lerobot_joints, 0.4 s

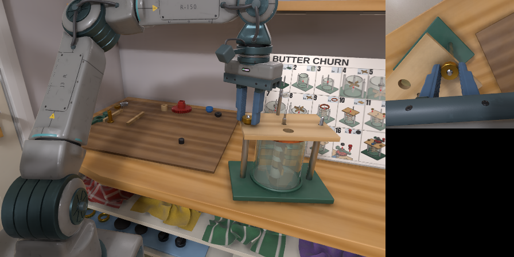R joints -8 40 -102 98 38 91 117, 286 -354 176, -1 -1 -100, 54 84 -1, 27. Torso joints 393. Base. Camera -259 -333 390, 89 17 -42, 19 -98 0
{"j1.pos": -8.4, "j2.pos": 39.9, "j3.pos": -102.2, "j4.pos": 97.9, "j5.pos": 38.5, "j6.pos": 91.2, "j7.pos": 116.6, "grip.pos": 24, "t1.pos": 392.9, "forward.pos": 0.0, "left.pos": 0.0, "turn_left.pos": 0.0}

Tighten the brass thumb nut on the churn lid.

{"j1.pos": -10.9, "j2.pos": 30.6, "j3.pos": -95.5, "j4.pos": 97.8, "j5.pos": 30.6, "j6.pos": 85.9, "j7.pos": 90.3, "grip.pos": 38, "t1.pos": 392.9, "forward.pos": 0.1, "left.pos": 0.0, "turn_left.pos": 0.0}
